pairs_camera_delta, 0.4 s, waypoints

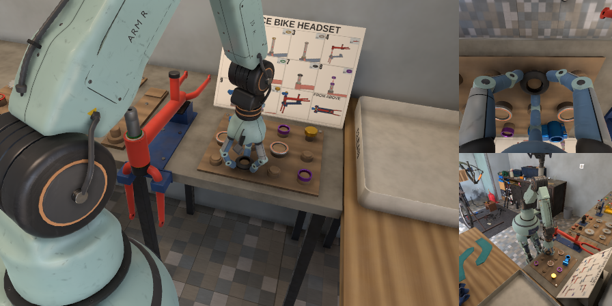R 38 22 855, -3 75 66, -71 -48 52, 44, tips 0 -31 146, 25 15 146, -27 15 146. Base. Camera 598, 4 -75 -66

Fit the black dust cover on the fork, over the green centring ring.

position x=-33 y=-62 z=-61 grip=-15 thumb thumb_x=+0 thumb_y=+10 thumb_z=-3 index index_x=-13 index_y=-7 index_z=-5 middle middle_x=+13 middle_y=-8 middle_z=-5
